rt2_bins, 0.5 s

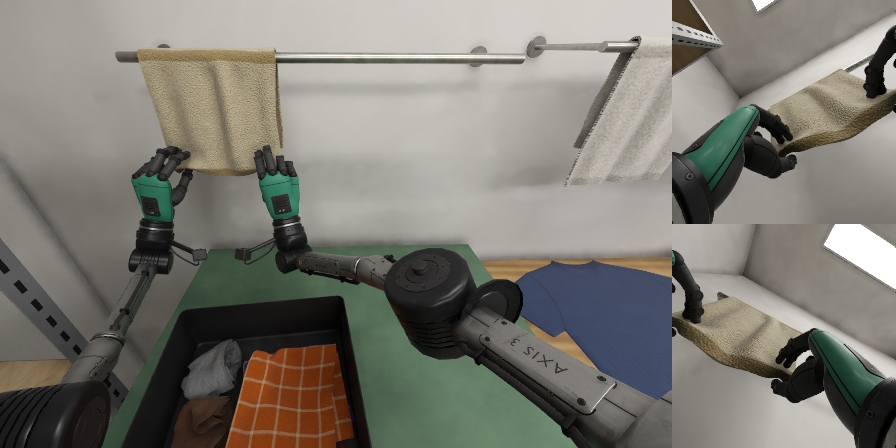R 684 53 1230, 92 14 37, -38 5 92, 24, tips 15 25 124, 24 63 126, 6 65 125, -10 41 66, -21 39 60. L 702 226 1231, 87 -32 37, 38 -4 -93, 23, tips 15 -25 124, 24 -61 125, 6 -65 125, -10 -40 66, -21 -39 60. Base. Head -9 31. Camera 103 -13 1435, 83 -13 -55, -15 -99 0

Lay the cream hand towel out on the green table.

0 129 128 123 128 126 128 239 128 134 128 128 121 128 128 122 128 128 128 128 128 128 128 129 128 123 128 126 128 243 128 122 128 128 135 128 128 134 128 128 128 128 128 128 128 128 128 128 128 128
